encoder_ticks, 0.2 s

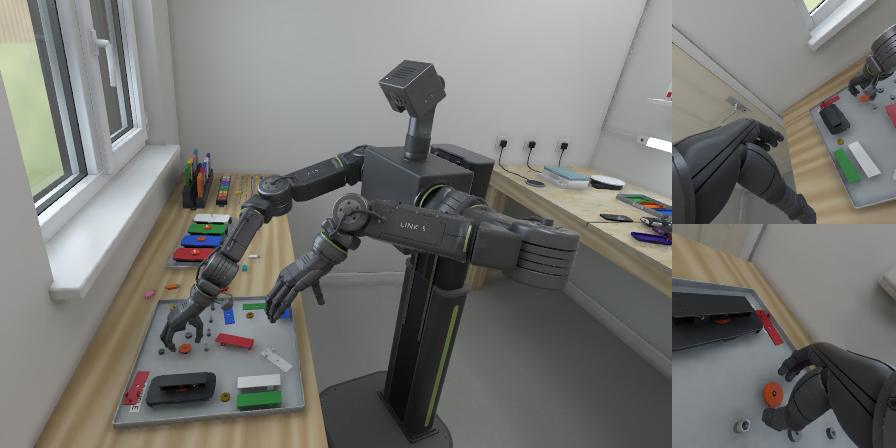R joints 76 4 -104 53 52 -48 65, 659 14 833, 0 0 -100, 100 9 0, 44, tips 13 11 104, 20 67 105, 5 67 105, -8 34 56, -18 33 50. L joints 133 71 -125 126 74 -66 58, 476 274 1082, 0 0 -100, -100 0 0, 81, tips 13 10 103, 18 -89 104, 3 -90 105, -11 -90 102, -24 -88 86. Torso joints 732. Base. Camera 694 829 1525, -41 -81 -42, -90 42 8
2916,2093,865,2652,2640,1500,2790,44,13,11,104,20,67,105,5,67,105,-8,34,56,-18,33,50,3566,2857,629,3486,2886,1298,2710,81,13,10,103,18,-89,104,3,-90,105,-11,-90,102,-24,-88,86,732,0,0,2048

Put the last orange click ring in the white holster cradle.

2900,2084,864,2628,2635,1514,2785,44,13,11,104,20,67,105,5,68,105,-8,34,56,-18,33,50,3566,2857,629,3486,2886,1298,2710,81,13,10,103,18,-89,104,3,-90,105,-11,-90,102,-24,-88,86,732,0,0,2048
